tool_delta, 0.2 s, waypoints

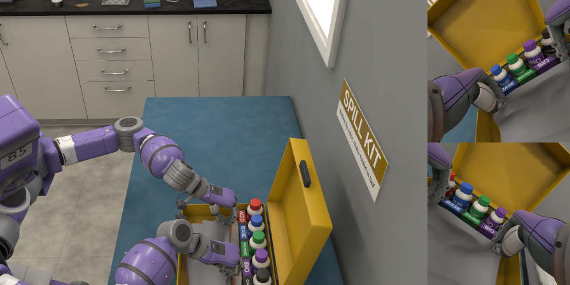R 40 975 677, 18 98 0, 98 -18 1, 0, tips 14 36 123, 25 46 124, 5 50 123, -10 43 56. L 37 976 855, 17 98 1, -98 17 -1, 0, tips 19 -40 123, 23 -54 124, 7 -47 126, -10 -44 55. Base. Camera 1838, 0 62 78, 100 0 0

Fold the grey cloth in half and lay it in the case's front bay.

R500500499t502511496i498497499m501500499r500499502 L500500499500500500501t498489495i499501499m498504496r500501503
